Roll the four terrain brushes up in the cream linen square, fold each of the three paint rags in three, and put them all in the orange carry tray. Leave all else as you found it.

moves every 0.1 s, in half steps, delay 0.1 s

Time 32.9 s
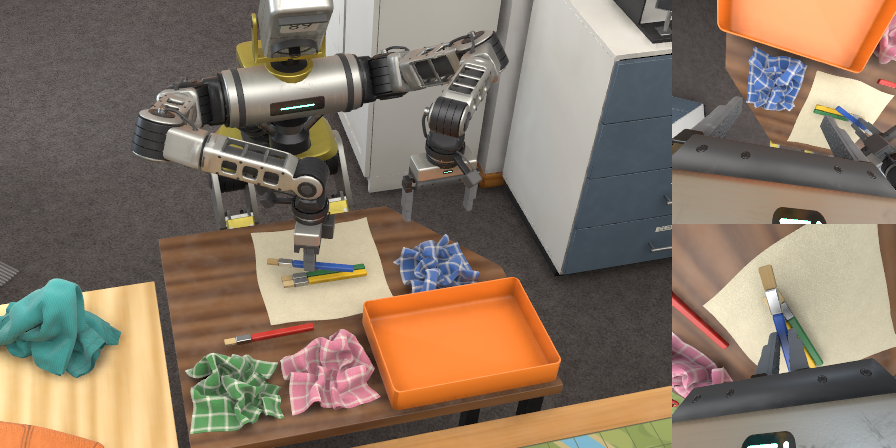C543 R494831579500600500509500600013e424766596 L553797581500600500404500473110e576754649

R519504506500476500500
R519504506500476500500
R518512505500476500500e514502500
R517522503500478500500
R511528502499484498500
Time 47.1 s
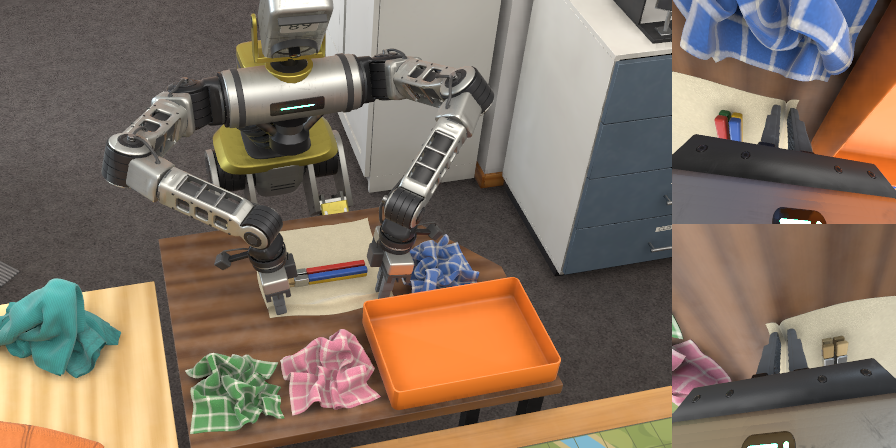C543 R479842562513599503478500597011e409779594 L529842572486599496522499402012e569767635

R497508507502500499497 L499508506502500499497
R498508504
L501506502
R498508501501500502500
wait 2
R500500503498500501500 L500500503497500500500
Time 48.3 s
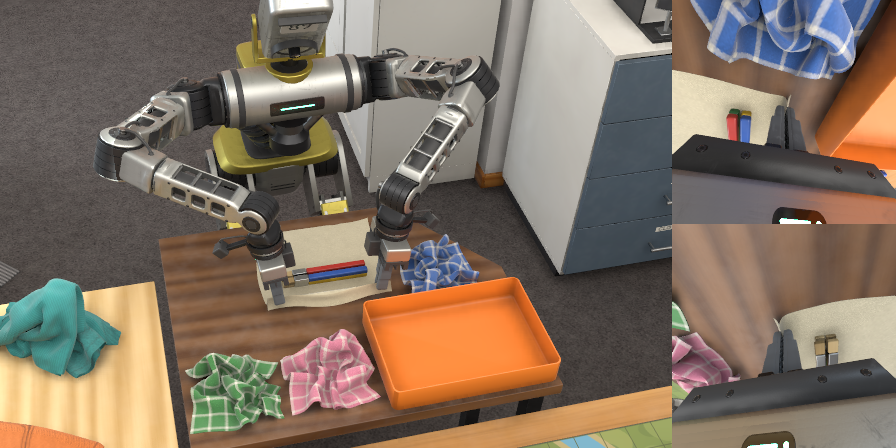C543 R479839564516599494478510597002e405776596 L528839575489599486522489403002e572762639

R495480518471500494500 L497480517471500491500e511466534
R497484520471500494500 L497484520471500494500e515476531
R496488522471500491500 L496488522473500492500e515482528
R494490523473500492500 L496490525471500491500e514488524
R493492525473500492500 L493492525471500491500e515496518
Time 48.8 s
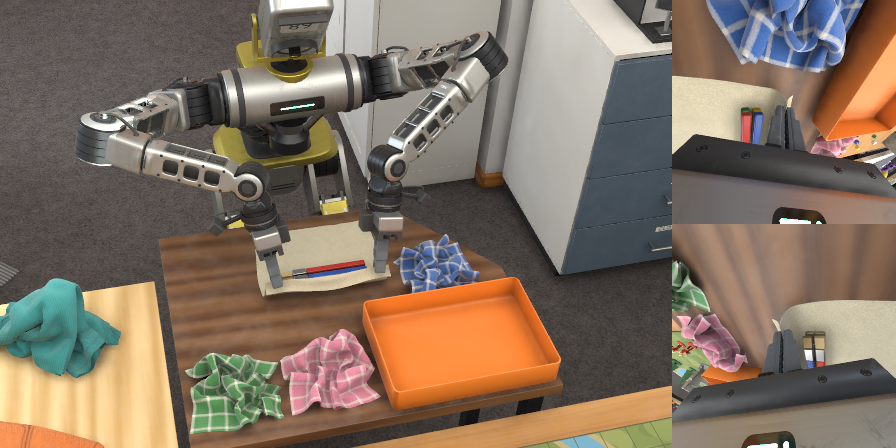C543 R478833569523592468480537591002e395771601 L527834580497592461520462410002e576754648

R496494525471500494500 L494494523473500492500e515502511
R494500523471500494500 L495498521471500494500
R495504521473500492500 L497504520470500492500
R495508518473500492500 L497508520471500491500
R497508517470500492500 L495508518473500492500
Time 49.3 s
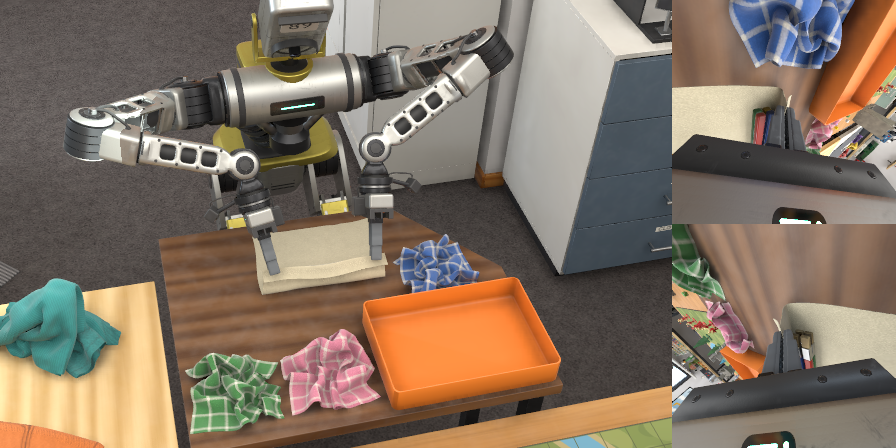C543 R476833576529578445484561578002e390772604 L526833586503578437516438423002e579754651

R499510516473500492500 L498512514471500494500
R500510510478500493500 L496514512473500492500
R500508503488498496500 L497508507482500495500
R500502500
hold
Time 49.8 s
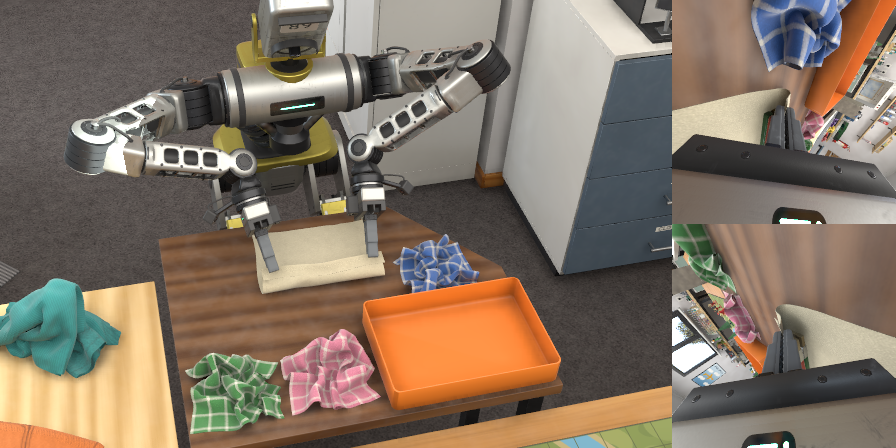C543 R476835579534563430488576563002e391777602 L525835590507561421511421440002e577758645

hold
R500502503504500502500 L500502503506500501500e496490505
R499504508510500503500 L497502507511500502500
R498504511512502504500 L497502510512500504500
R497504510514502502500e499486506 L497504510512500504500
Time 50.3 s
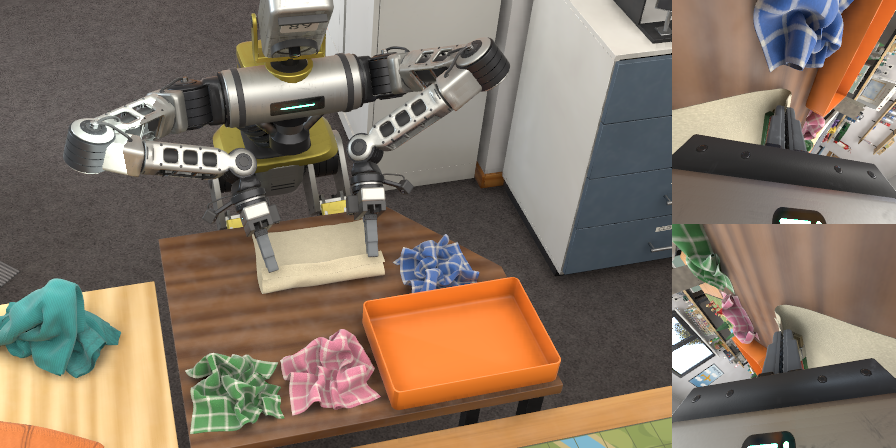C543 R475835580533566432486574566002e390777602 L524835591507564423512423437002e577757646

R497504510512500504500 L499504508512500504500
R497504510511500502500 L499502508511500502500
R500502507508500501500 L499502506
R500500503 L500500503503500500500
hold
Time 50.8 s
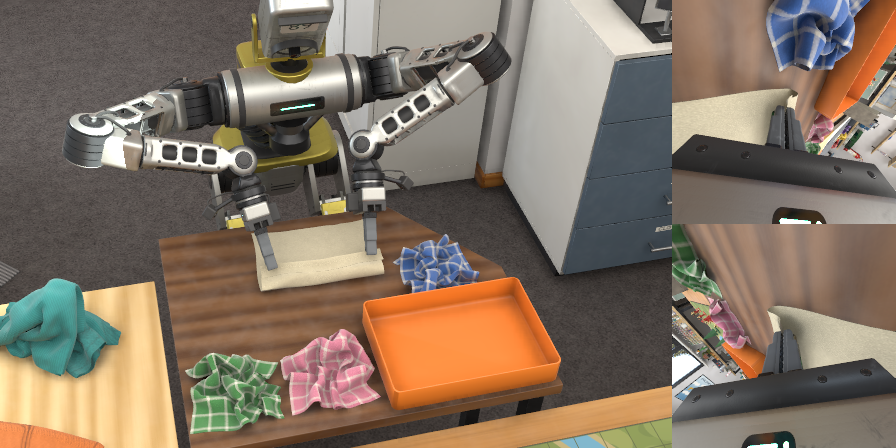C543 R475836582531573439485567573002e390774603 L524836593505571430514430430002e577755648

hold
R500500500500500500508 L500500500500500500508
hold
R500500500500500500516 L500502500500500500516
hold
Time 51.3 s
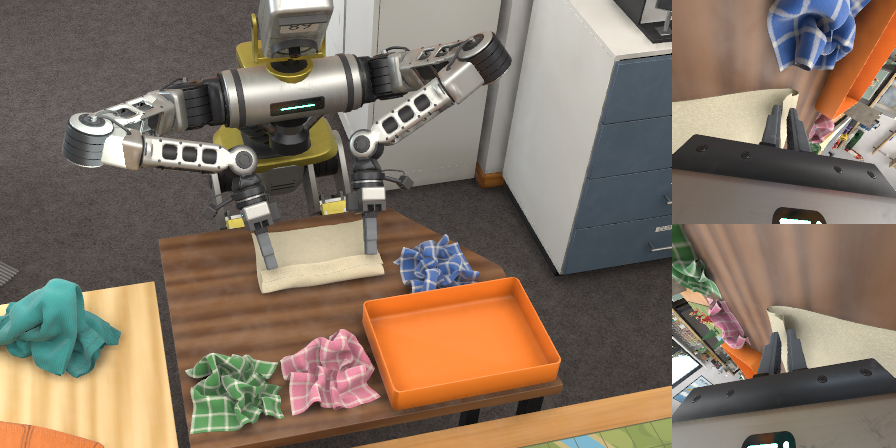C543 R475836582531574440485566573010e390774603 L524836593505572430514430430010e578755649

R497500500 L502500499
R492500499503498500500 L507498503501500502500
R484500499507498500504 L515498507505502504504
R470496499516496498500 L528496512511504509500e547510543
R460494499522494499500 L538494515515504511500e565522557
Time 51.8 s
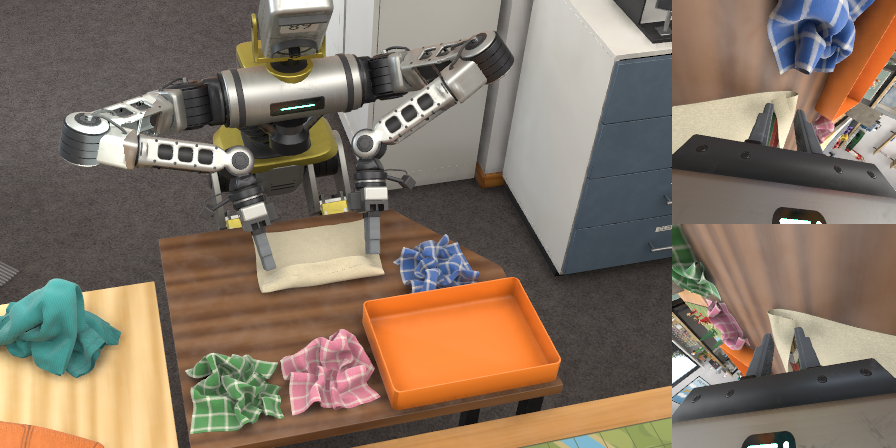C543 R473836582531575442484564575030e387775605 L525836594504573431515432428030e580755651

R463494499522496499500 L535494515514504510500e558526552
R473496500516498498500 L524496510510504508500e539522538
L511500505
L504500502
R500500500
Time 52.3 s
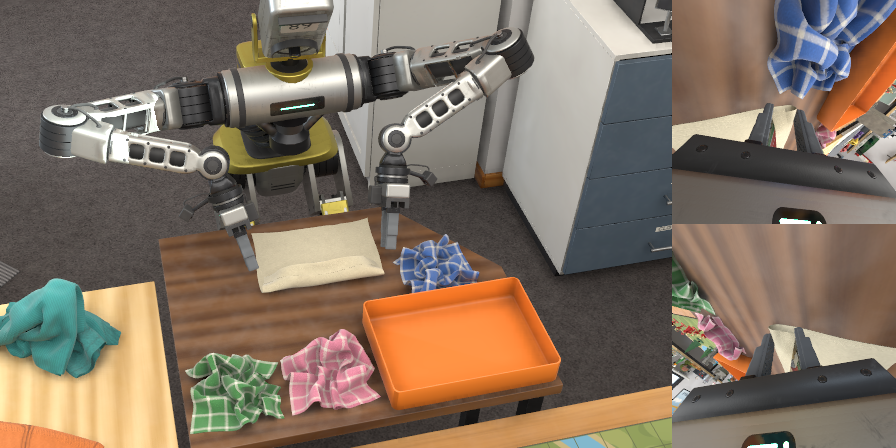C543 R465835582534583455483553583030e376777614 L533835597496579439517441421030e592761662

L500500500500500500500
R500500500501498502500 L500500500500500500503
R500494497506498501500 L500494497504502502500
R502486496513500501503 L501486494508502504504e507504510
R505474494524498503500 L499474491513502508500
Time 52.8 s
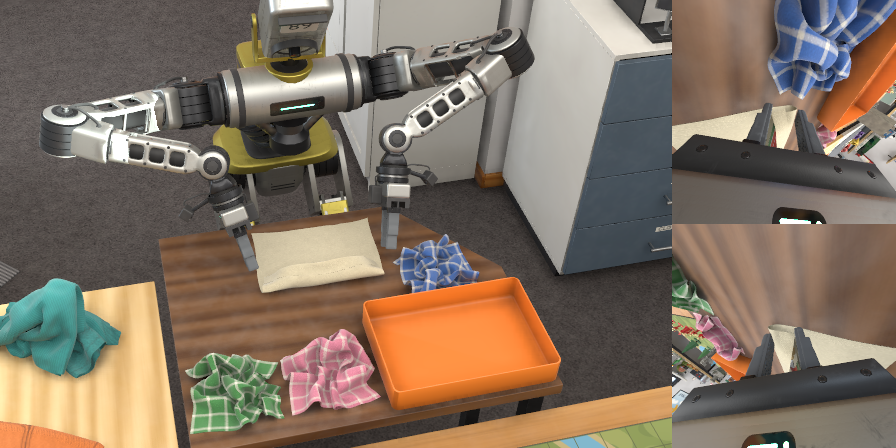C543 R465835582534584457482551584030e376777614 L533835597495580440517442421033e592760663

R510468490533496501500 L495470489518504512504
R512468489536498502500 L489474488519504513500
R513472491537498501505e529478482 L486484488520504515505
R516476491537498501500 L481494487523504516500
R518478490536498499503 L472500485523504516504
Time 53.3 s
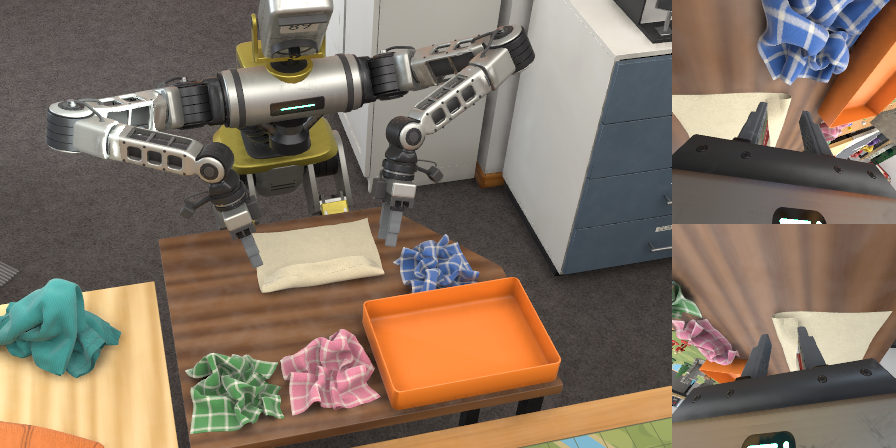C543 R468827579533593483479525595038e381772611 L531828594485587454520457412046e593760664

R520482491536500499500 L462504485525504514500
R522482489536502499503 L458502486526504516503
R522484489537502501500 L458502486523504516500
R522488489536502502500 L461504486522504514500
R522494489537502504500 L469506487520502511500
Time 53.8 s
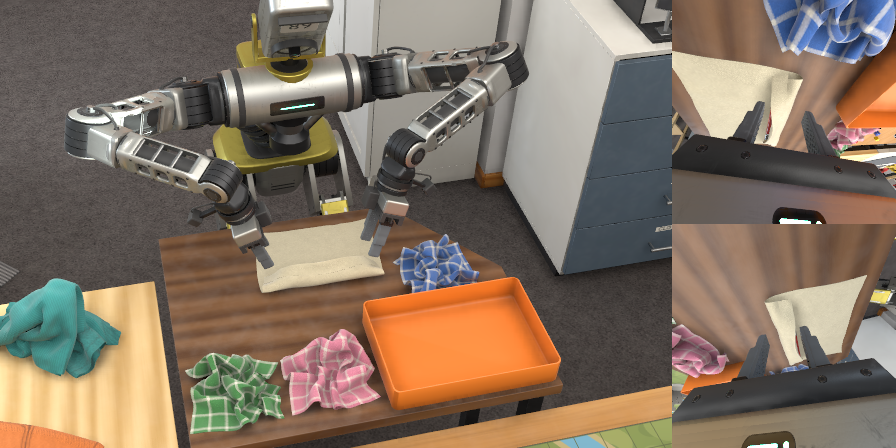C543 R473821576533593515480491598044e392771603 L521828590470592475521481404053e588764653

R524500488535502505504 L478510489517500507500
R525506490535500507500 L484518492516500506500
R523512491535500507500 L488526494514500502500
R521514492536500506500 L491530494508500501500e486512480
R520514493535500507500 L489532495e490510485
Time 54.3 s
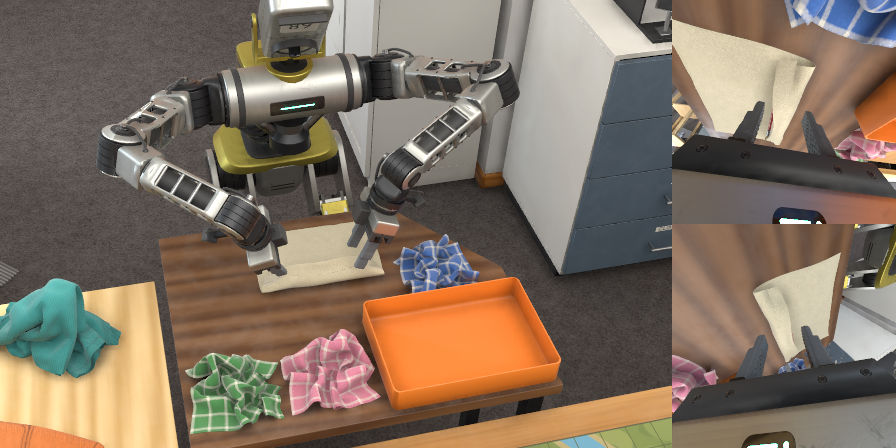C543 R480822574528585545482458589048e408775595 L515832587464593491521498402053e583769644

R518514495535500507500 L490532497e491510487
R515514494533500506500 L489532498500500500500e492510489
R511512495525500504500 L492524499
R507508500517500503500 L494516499
R504502502508500501500 L497508500
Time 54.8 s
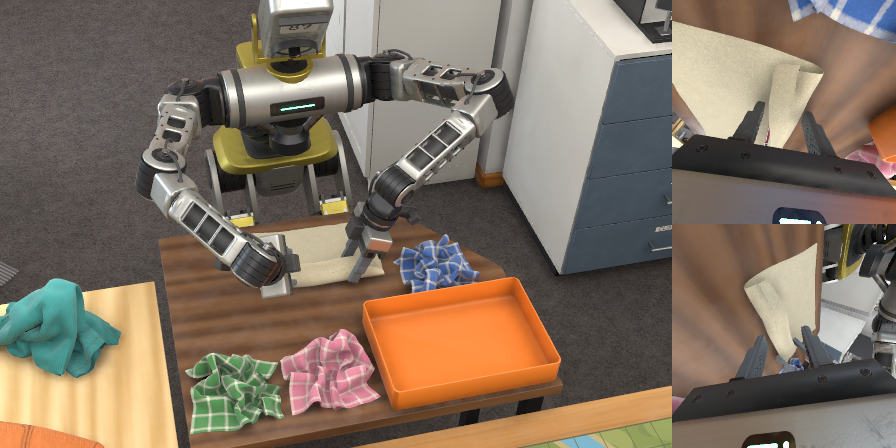C543 R484825572524568569485432572048e425784590 L513840586463593492521500402053e581771641

hold
hold
hold
L500498500500500500494
hold
hold
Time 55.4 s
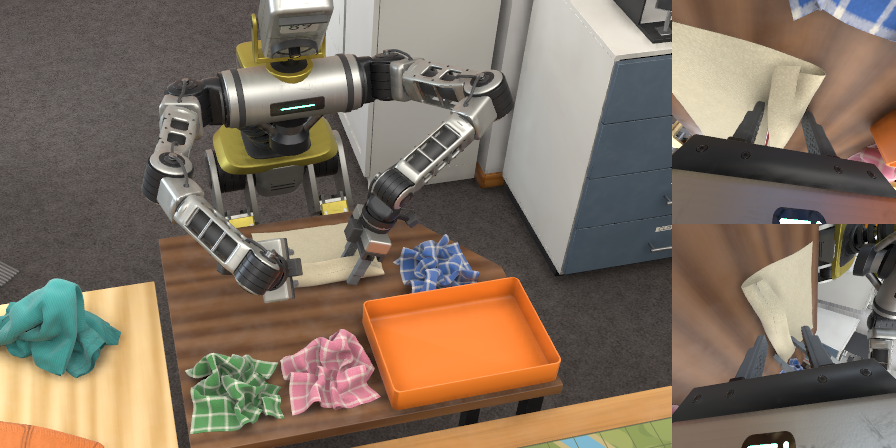C543 R484826572523566572485430570048e427786590 L512841586463593492521500402051e581772640

L500500500500500500494
hold
L500500500500500500494
hold
L500500500500500500494
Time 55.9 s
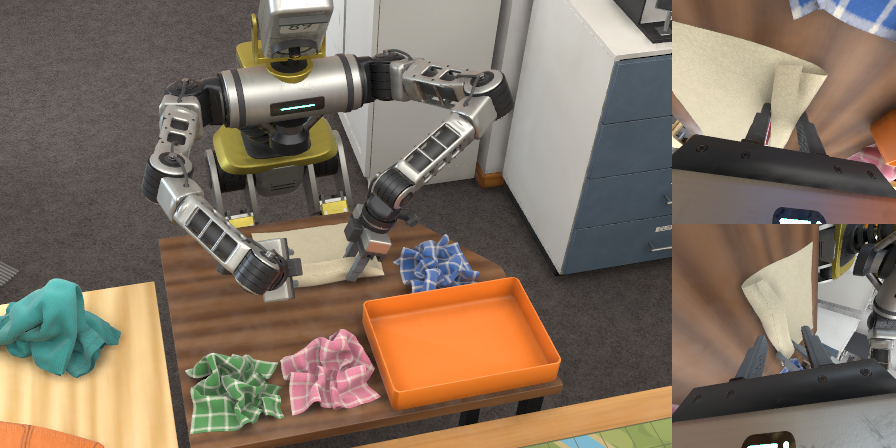C543 R484826572523566571485430570048e427786590 L512841586463593492521500402035e581772641

hold
L500500500500500500494
hold
hold
hold
L500500500500500500494
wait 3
L500498500494500499500
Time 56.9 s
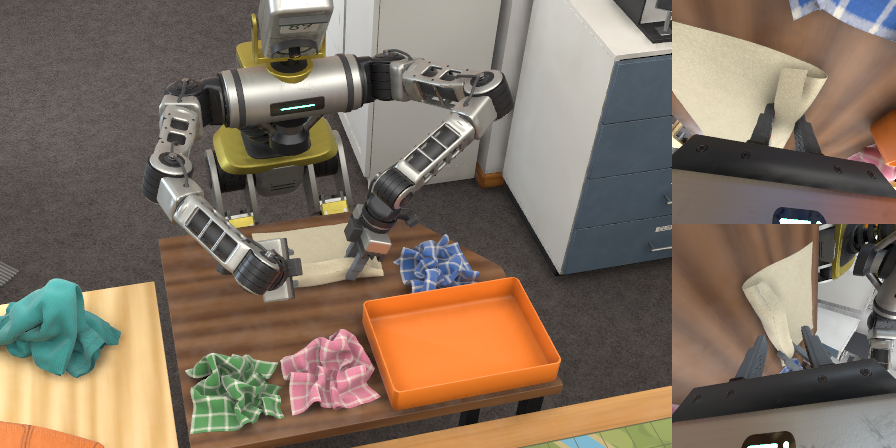C543 R484826572523566571485430570048e427786590 L512841586463593492521500402028e581772640

L500494500489500498500
R500500500 L500492497480500497500
L500490497474500494500
L502488499471500494500
L500488500469500495500
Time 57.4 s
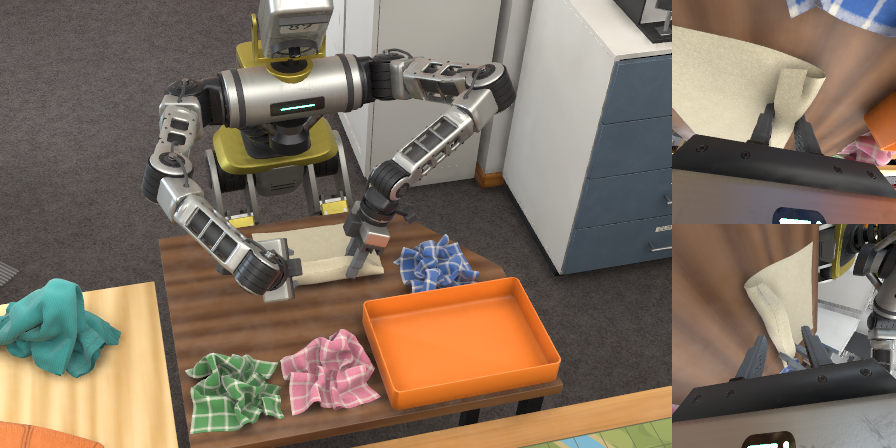C543 R484826572523566571485430570048e427786590 L512840586466592480520486403028e582768643

L499488498469500495500
L499488498471500494500
L502490499471500494500
L502492499471500494500e507494510
L500494500471500494500
